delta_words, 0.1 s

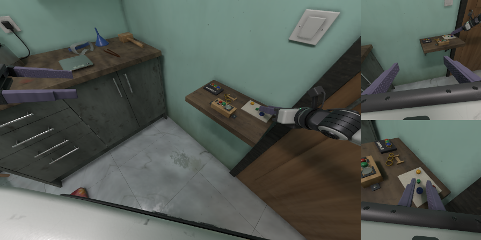R 399 389 403, -4 57 82, 100 0 5, 30. L -335 203 321, 76 36 54, 59 -4 -81, 128. Camera 437, 0 76 65, 100 0 0

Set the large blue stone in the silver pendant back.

R right 0 tipaway 0 L right 0 tipaway 0
